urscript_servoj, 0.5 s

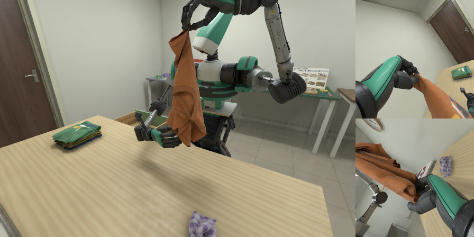R joints 38 19 -36 74 133 -63 4, 488 43 971, -57 78 25, 81 59 -1, 37, tips 15 21 124, 21 73 125, 4 73 126, -12 72 122, -28 74 110. L joints 89 39 -28 90 103 -69 -14, 523 96 1351, 29 -62 -73, -32 66 -68, 0, tips 16 -47 121, 22 -59 126, 4 -55 124, -12 -52 122, -28 -54 109. Torso joints 243. Base. Camera 1025 373 1286, -78 -49 -38, -53 85 -1
servoj([0.6598, 0.3252, -0.6198, 1.2851, 2.3277, -1.0921, 0.0704]) # right
rq_move(156) # right
set_thumb([0.015, 0.021, 0.124]) # right
set_index([0.021, 0.073, 0.125]) # right
set_middle([0.004, 0.073, 0.126]) # right
set_ring([-0.012, 0.072, 0.122]) # right
set_little([-0.028, 0.074, 0.110]) # right
servoj([1.5548, 0.6736, -0.4920, 1.5631, 1.7961, -1.2037, -0.2405]) # left
rq_move(255) # left
set_thumb([0.016, -0.047, 0.121]) # left
set_index([0.022, -0.059, 0.126]) # left
set_middle([0.004, -0.055, 0.124]) # left
set_ring([-0.012, -0.052, 0.122]) # left
set_little([-0.028, -0.054, 0.109]) # left
set_torso([0.243])
set_base([0.000, 0.000, 0.0000])

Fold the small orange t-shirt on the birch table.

rq_move(180) # right
set_thumb([0.015, 0.028, 0.123]) # right
set_index([0.021, 0.068, 0.125]) # right
set_middle([0.004, 0.070, 0.125]) # right
set_ring([-0.012, 0.066, 0.122]) # right
set_little([-0.028, 0.069, 0.110]) # right
set_thumb([0.017, -0.057, 0.116]) # left
set_index([0.021, -0.048, 0.122]) # left
set_middle([0.004, -0.051, 0.123]) # left
set_ring([-0.013, -0.052, 0.122]) # left
set_little([-0.027, -0.054, 0.109]) # left
set_base([0.000, 0.000, 0.0002])
